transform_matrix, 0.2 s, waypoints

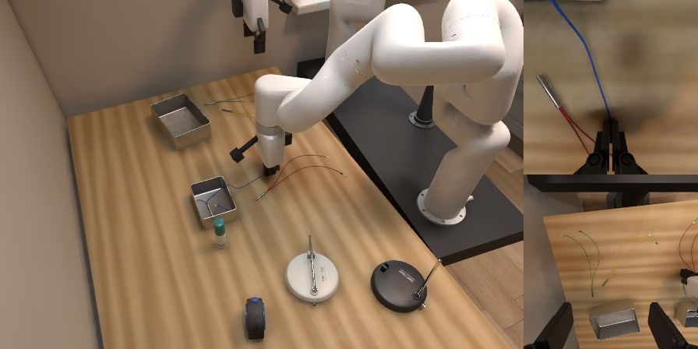R 425 -184 248, 0 0 -100, 0 100 0, 89. L 473 98 25, 0 0 -100, 7 -100 0, 3. Camera 722 800 817, -21 -64 -74, -95 31 0
right matrix: -1.000 0.001 0.000 0.425 0.001 1.000 0.000 -0.184 0.000 0.000 -1.000 0.248; gripper: 0.089
left matrix: 0.997 0.072 -0.001 0.473 0.072 -0.997 0.001 0.098 -0.001 -0.001 -1.000 0.025; gripper: 0.003

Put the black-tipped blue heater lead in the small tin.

left matrix: 0.997 0.074 -0.001 0.474 0.074 -0.997 0.003 0.098 0.000 -0.003 -1.000 0.024; gripper: 0.000
